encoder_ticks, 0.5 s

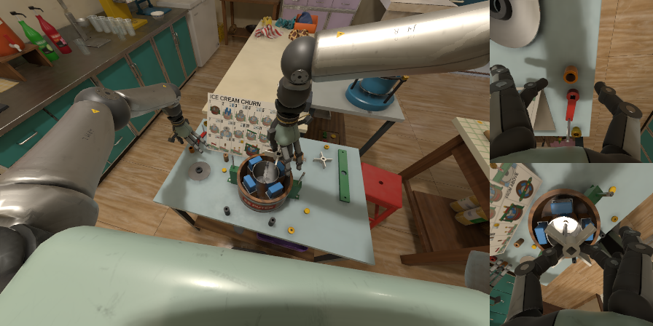R joints 116 16 -113 105 -71 21 -42, 484 -56 283, -3 -3 -100, -78 -62 4, 22, tips 0 -21 144, 23 78 145, 0 18 146, -23 78 145. L joints 85 28 -126 42 -59 27 7, 653 393 63, -2 -4 -100, 26 96 -4, 75, tips 0 47 145, 23 -96 134, 0 -46 147, -23 -102 129. Torso joints 761. Base. Camera 127 12 735, 55 8 -83, 14 -99 0
3368,2233,763,3242,1243,2293,1573,22,0,-21,144,23,78,145,0,18,146,-23,78,145,3016,2371,610,2526,1382,2351,2126,75,0,47,145,23,-96,134,0,-46,147,-23,-102,129,761,0,0,2048

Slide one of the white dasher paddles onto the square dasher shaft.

3340,2182,774,3214,1253,2280,1597,6,0,-4,137,23,77,145,0,-8,134,-23,77,145,3016,2372,611,2527,1382,2350,2126,76,0,48,145,23,-101,130,0,-46,147,-23,-102,129,761,0,0,2048
